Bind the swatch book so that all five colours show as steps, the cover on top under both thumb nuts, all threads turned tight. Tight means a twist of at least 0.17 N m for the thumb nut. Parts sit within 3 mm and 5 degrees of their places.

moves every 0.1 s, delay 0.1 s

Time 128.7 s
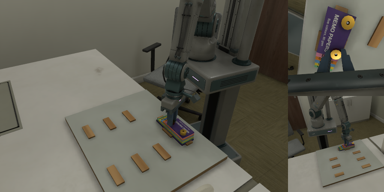C534 R529646419501600500434500425022e549508452

R500501500500557500500
R500501500500555500500
R500501499500543500500
R500501499499529500500
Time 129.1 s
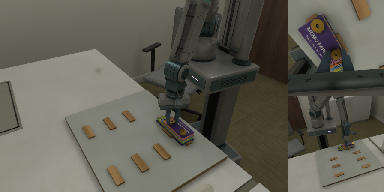C534 R530646419500600500400500497022e556509449

R500501500499515500500
R500501500500506500500
hold
hold
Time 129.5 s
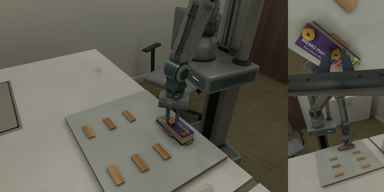C534 R530646419500600500403500523022e559509447

R500501500500500500524
hold
hold
R500500500
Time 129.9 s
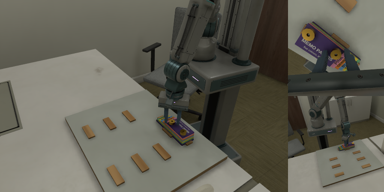C534 R530646419500600500403500524046e559509447

R500498500
R500493500
R500485500
R500473501
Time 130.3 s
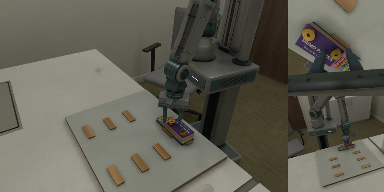C534 R530645419500600500403500524046e560509448

R500463501
R500458501
R500459501
R500468500
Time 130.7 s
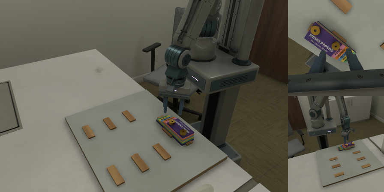C534 R530631419500600500403500524046e565501456

R500479500
R500491500
hold
R499500500
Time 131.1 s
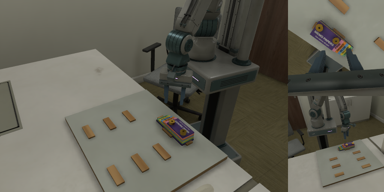C534 R530621419500600500403500524046e568496462

hold
hold
hold
hold
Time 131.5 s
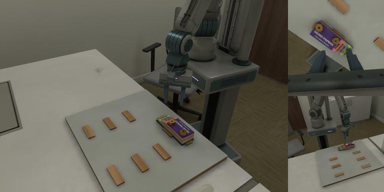C534 R529621419500600500403500524046e568496462

hold
hold
hold
hold
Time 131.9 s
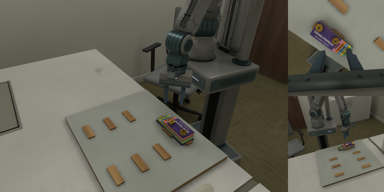C534 R529621419500600500403500524046e568496462

hold
hold
hold
hold
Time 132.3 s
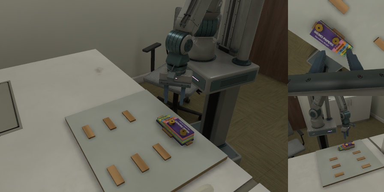C534 R529621419500600500403500524046e568496462

done
